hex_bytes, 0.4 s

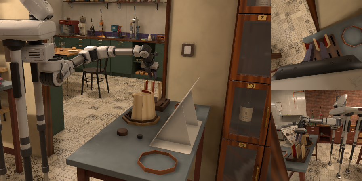R 129 389 1728, 28 82 50, 86 1 -51, 22. Base. Camera 587, 1 27 96, 100 -3 0

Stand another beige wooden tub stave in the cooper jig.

86C7B98E88E57FB686CD7800800800
